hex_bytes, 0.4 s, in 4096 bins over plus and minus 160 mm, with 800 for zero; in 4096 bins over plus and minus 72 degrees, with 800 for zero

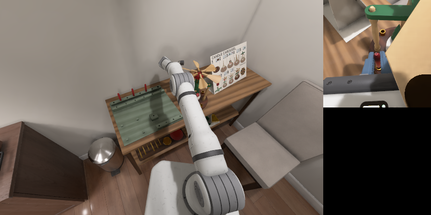R 191 656 764, 76 64 -6, -8 0 -100, 13. Camera 776, 0 79 61, 100 0 0

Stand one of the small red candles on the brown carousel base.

7CB7FE82F800800800EE0
